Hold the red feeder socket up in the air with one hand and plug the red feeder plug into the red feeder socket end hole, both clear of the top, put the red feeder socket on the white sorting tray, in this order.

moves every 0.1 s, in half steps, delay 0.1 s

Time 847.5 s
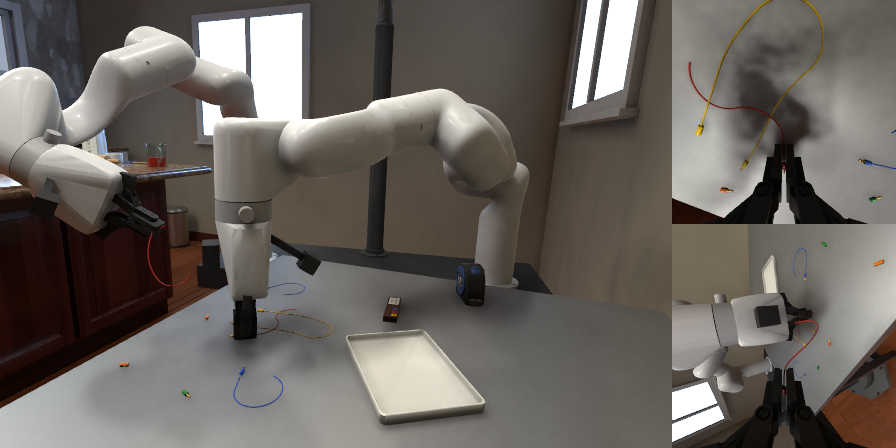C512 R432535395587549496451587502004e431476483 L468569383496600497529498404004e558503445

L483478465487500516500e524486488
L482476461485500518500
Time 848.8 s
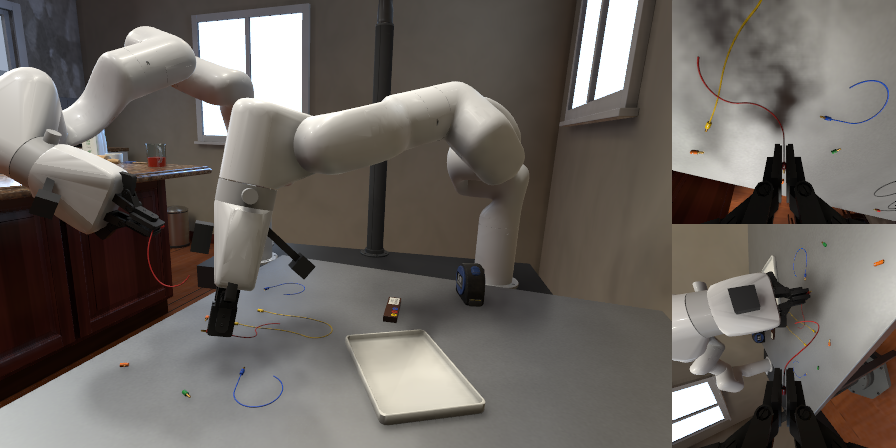C512 R432535394587549496451587502004e431476483 L463562373482597484530490405004e562500443

R502500498 L505468505507494505500
R512500500 L514458512512486512500
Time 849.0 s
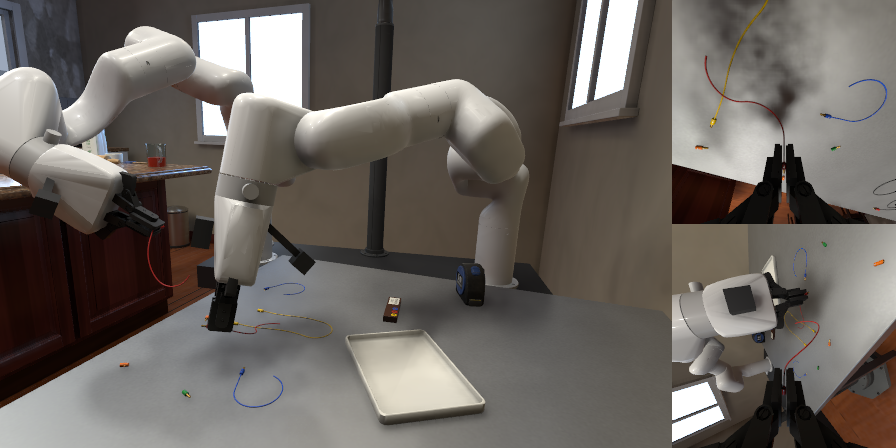C512 R432535394587549496451587502004e431476483 L463559373480597486532493405004e563498443

R522500500 L520456524518482517500
R539500498 L529454531521478520500e560436504
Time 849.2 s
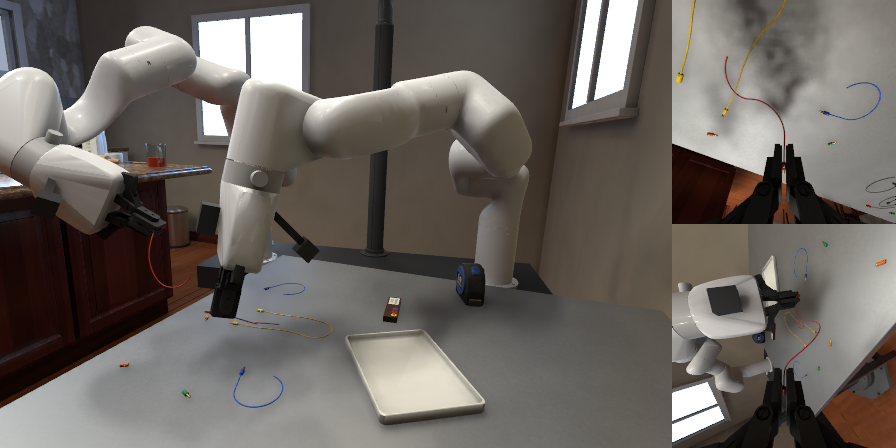C512 R435535394587548496452587502004e432475483 L465555376476596490538500407004e568494442

R549500498 L533452536525476520500e556426519
R557500499 L534452538525476522500e552424531
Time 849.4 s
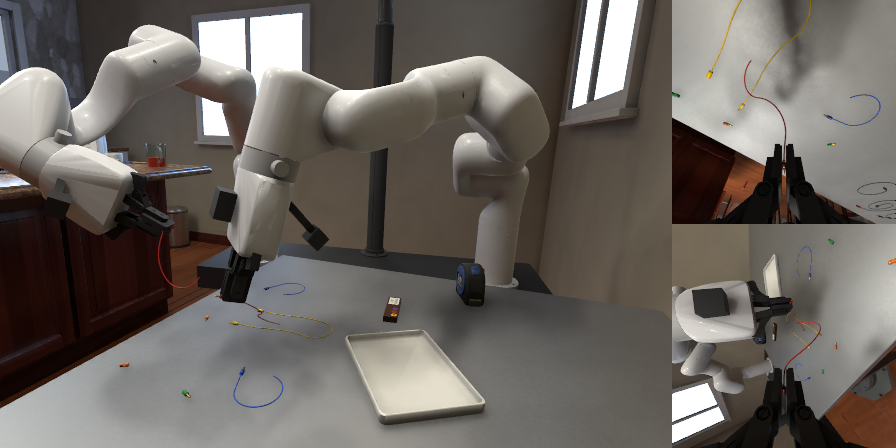C512 R439535394587548496452588502004e434474484 L468550380469595495545510411004e574486444

R555498497 L537456532525476520500e549432532
R555500497 L537456532525476520500e551440533
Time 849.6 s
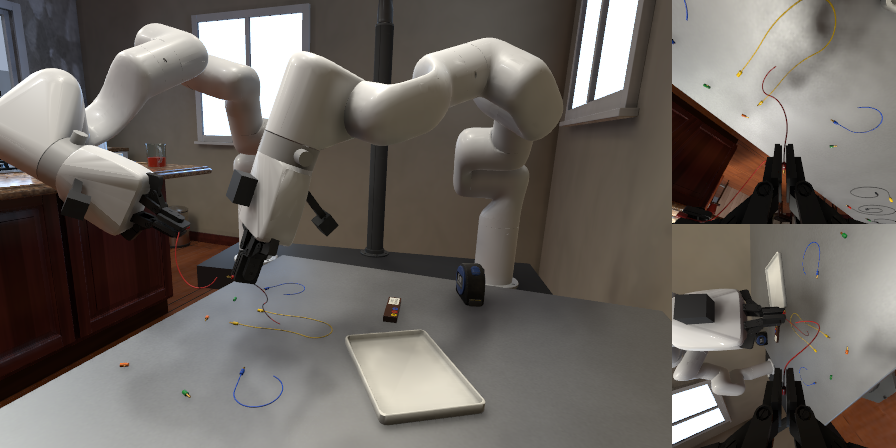C512 R445535394587549496451587502004e436472486 L472545383463593500551520417004e579479447

R559500497 L535452534525476522500e553446535
R559500497 L534460538525476522500e553450535
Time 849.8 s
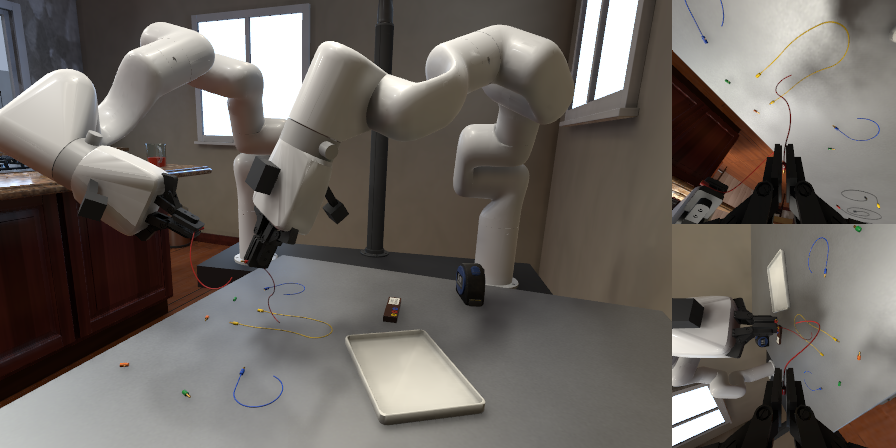C512 R451535393587548496452587502004e438471487 L475540386456590504556531423004e584473451

R555500499 L535468536525476522500e546456540
R555500499 L533482536525476520500e538460543
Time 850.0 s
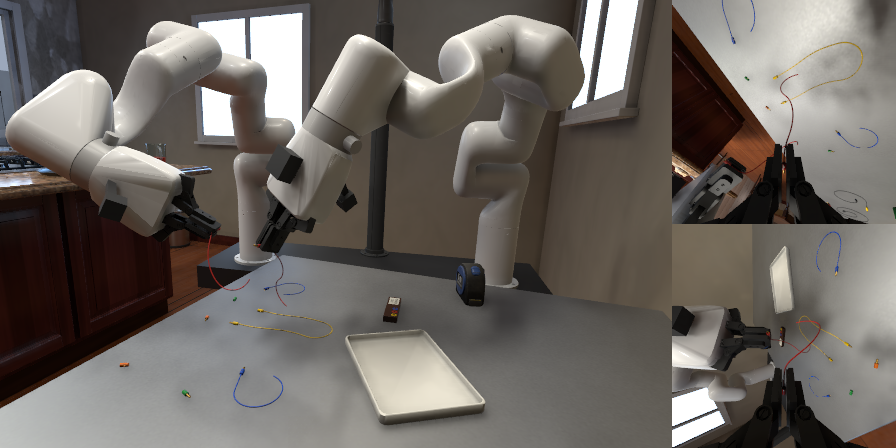C512 R457535393587548496452588502004e441470488 L479537390449585507560542432004e589468455

R555500497 L533490534523476520500e531464546
R557500497 L533496536523478520500e527466547
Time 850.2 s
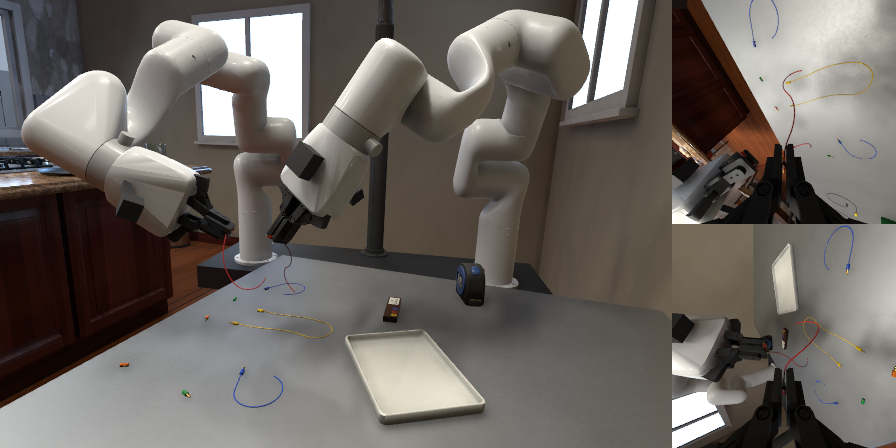C512 R463535393587548496452587502004e443469489 L482536394442581509562551441004e592464460

R555498497 L533498534523476522500e525470545
R557500499 L533498534523476522500
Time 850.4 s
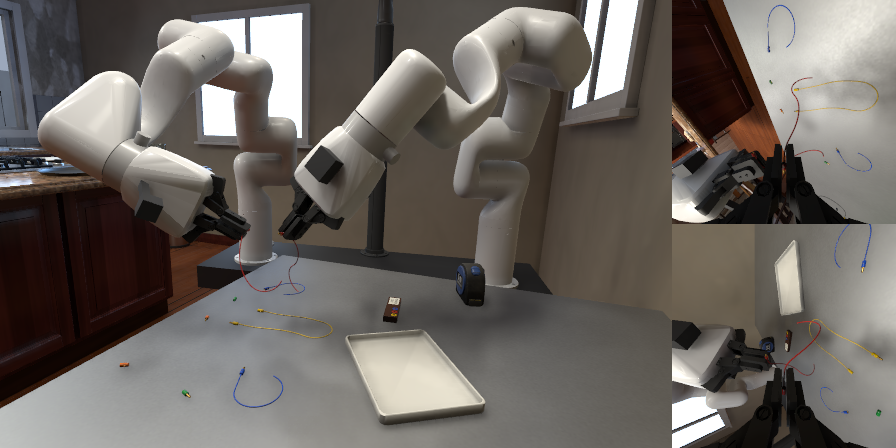C512 R468535393587549496452587502004e444468490 L486535397435576511562560450004e595461464

R559500499 L535500534525476522500
R555500497 L535498534525476522500
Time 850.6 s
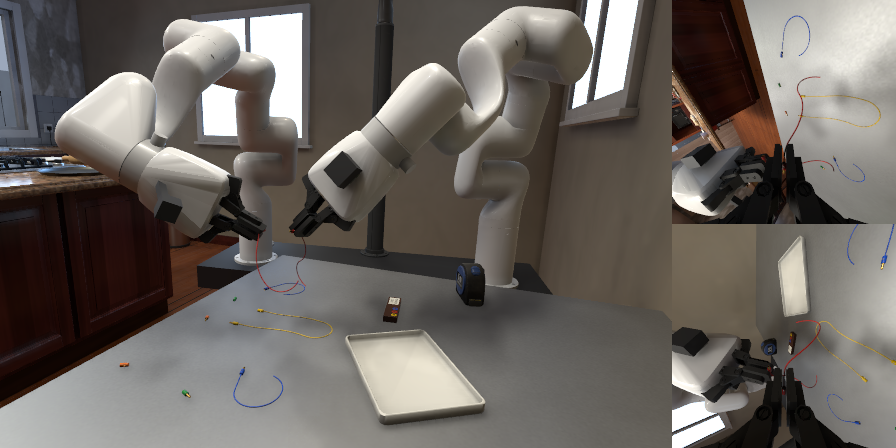C512 R474535392587548496452588502004e446467491 L489535400429569510561569461004e597459469

R555500497 L533500534523476520500
R557500499 L529498531523478520500
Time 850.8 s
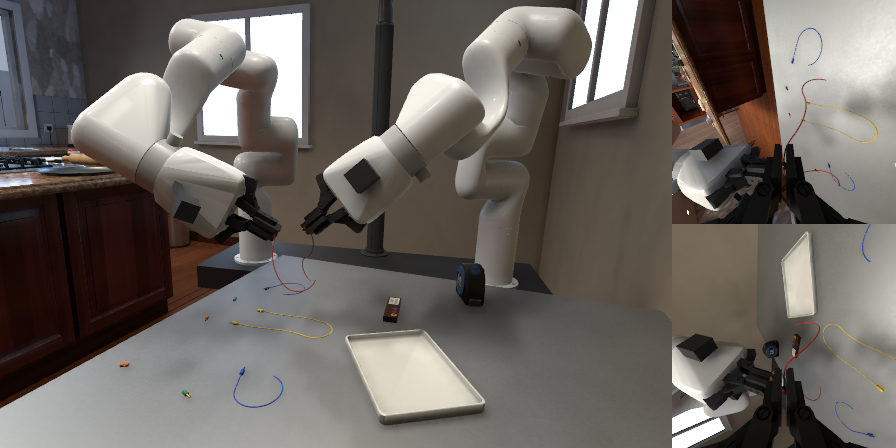C512 R480535392587549496452587502004e447467492 L493535404423563509559576473004e599456475

R557500499 L527498523523478522500
R549500496 L521498505521478520500
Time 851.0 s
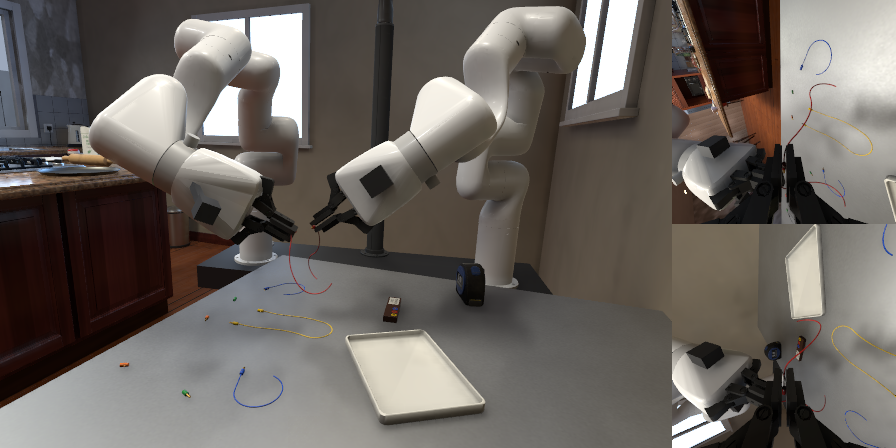C512 R485535392587548496452587502004e449467492 L496535406418557508555582484004e598455480

R545500497 L513498494519480517500
R531500499 L505498485512488512500
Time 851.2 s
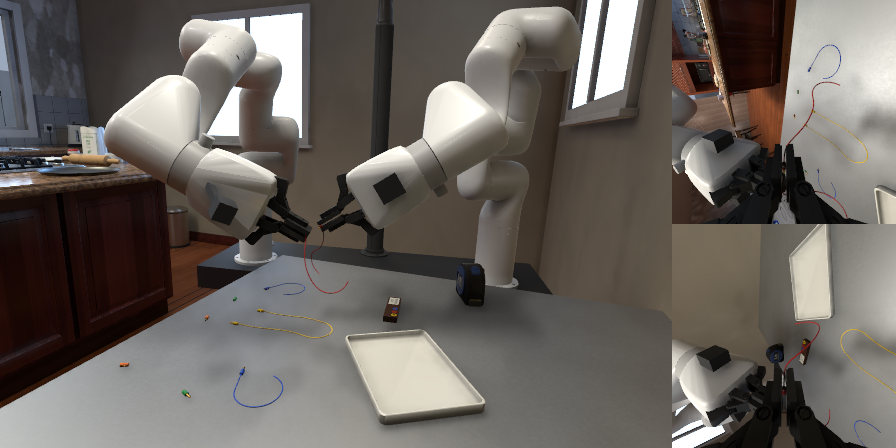C512 R490535392587548496452587502004e450467492 L497534406414551506551586493004e598454481

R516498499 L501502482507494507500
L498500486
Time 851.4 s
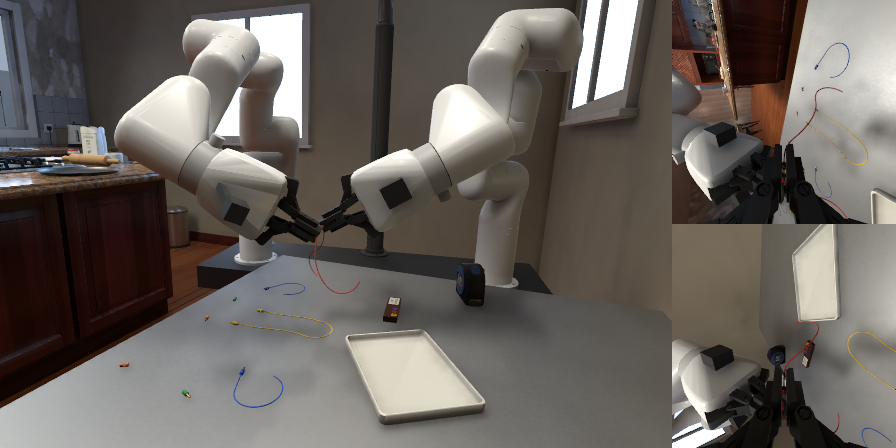C512 R492535391587549496451587502004e451467493 L497535404413548505548588497004e599455479

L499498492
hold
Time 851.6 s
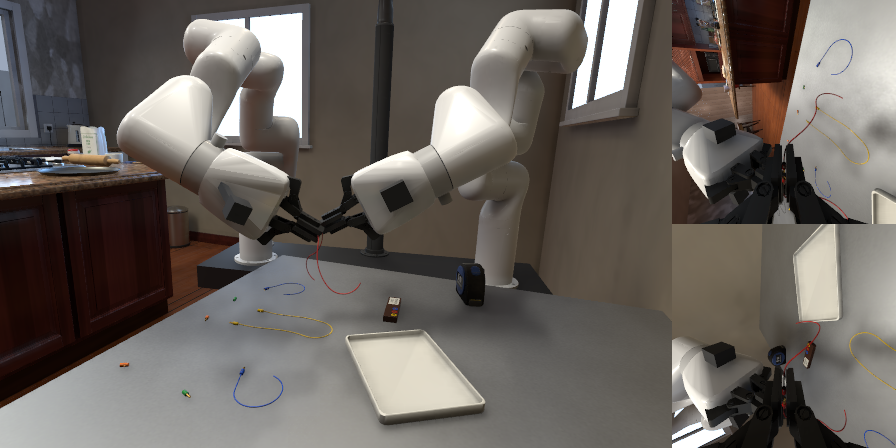C512 R492535391587549496452587502004e451467493 L497534403413548505548588497004e600455478

hold
hold
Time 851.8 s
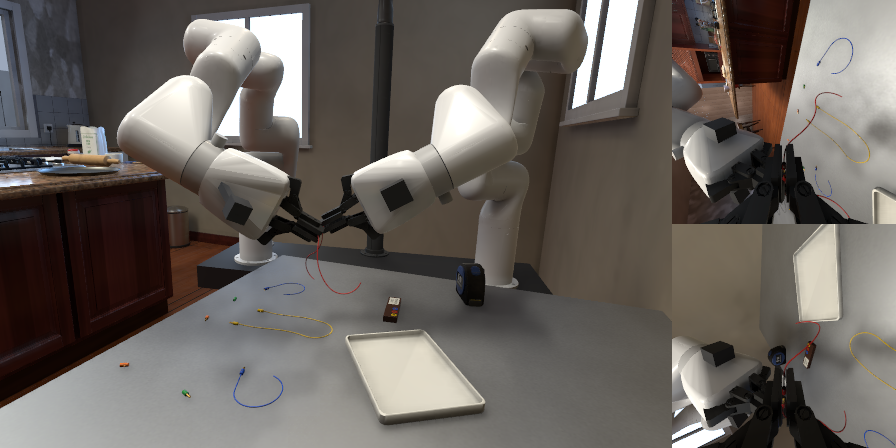C512 R492535391587549496452587502004e451467493 L498534403413548505548588497004e600455478

hold
hold
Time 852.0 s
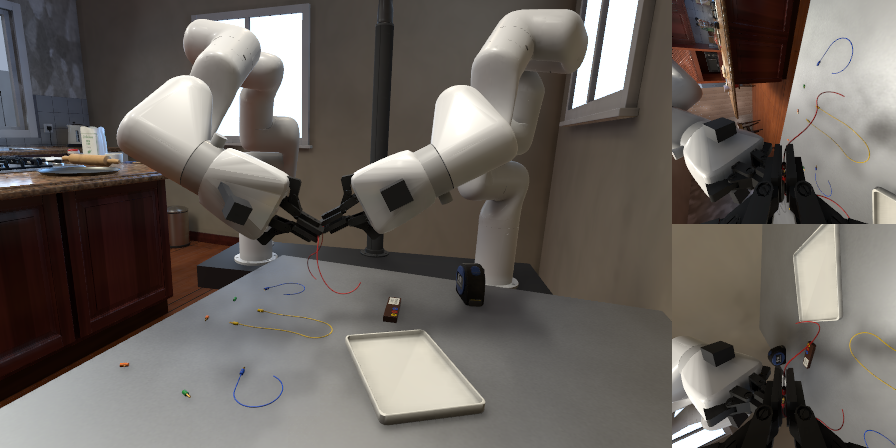C512 R492535391587549496452587502004e451467493 L498534403413548505548588497004e600455478

hold
hold
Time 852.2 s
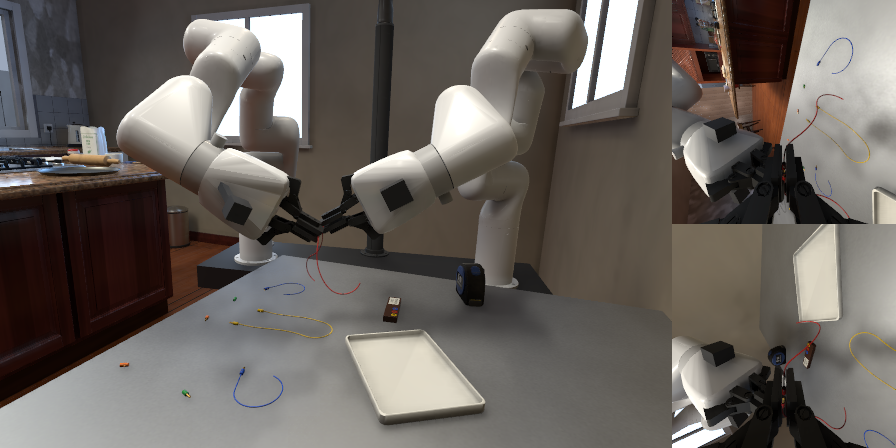C512 R492535391587549496452587502004e451467493 L498534403413548505548588497004e600455478

hold
hold
